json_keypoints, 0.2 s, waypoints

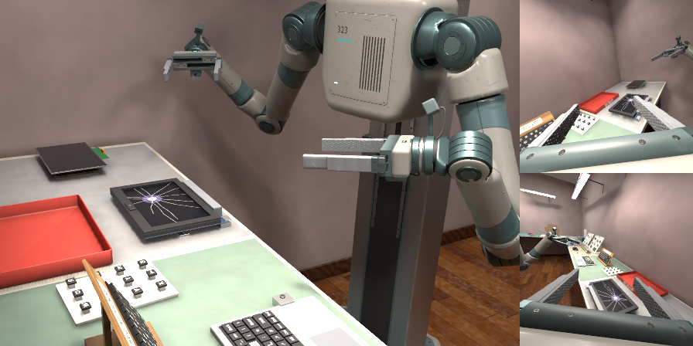R 333 -423 282, 61 77 -17, 78 -63 -4, 128. L 456 194 239, 50 -86 -10, -87 -50 -5, 128. Base. Camera 1152 838 531, -61 -71 -34, -76 64 3
{"right": {"points": [259.2, -516.0, 302.0, 275.0, -377.0, 284.6, 390.3, -469.6, 279.1]}, "left": {"points": [395.8, 297.6, 251.0, 391.7, 157.6, 234.8, 519.9, 231.1, 242.7]}, "base": [0.0, 0.0, 0.000]}

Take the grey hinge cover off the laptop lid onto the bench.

{"right": {"points": [277.6, -502.3, 291.7, 285.7, -364.6, 262.6, 405.4, -451.7, 260.5]}, "left": {"points": [415.6, 266.9, 247.6, 402.3, 129.1, 220.7, 535.0, 193.7, 231.7]}, "base": [-0.1, 0.1, 0.000]}
